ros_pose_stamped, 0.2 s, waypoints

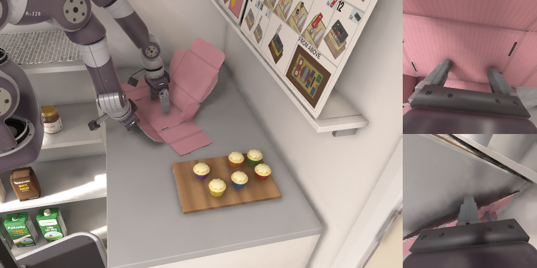R 395 17 23, 33 50 -80, -33 86 40, 0. L 539 87 17, 11 0 -99, 0 100 0, 87. Base. Camera 136 -839 683, 42 66 -63, 86 -51 4
right_pose: {position: {x: 0.3952, y: 0.0171, z: 0.0233}, orientation: {x: -0.121, y: 0.941, z: 0.239, w: 0.205}}
right_gripper: {position: 0.0000}
left_pose: {position: {x: 0.5388, y: 0.0869, z: 0.0165}, orientation: {x: -0.001, y: 0.998, z: 0.000, w: 0.057}}
left_gripper: {position: 0.0874}
base: {forward: 0.0000, left: 0.0000, turn_left: 0.000}

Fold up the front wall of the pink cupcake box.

right_pose: {position: {x: 0.4065, y: 0.0150, z: 0.0289}, orientation: {x: -0.264, y: 0.928, z: 0.185, w: 0.188}}
left_pose: {position: {x: 0.5366, y: 0.0873, z: 0.0104}, orientation: {x: 0.001, y: 0.999, z: -0.004, w: 0.054}}
left_gripper: {position: 0.0875}
base: {forward: 0.0001, left: 0.0002, turn_left: 0.000}
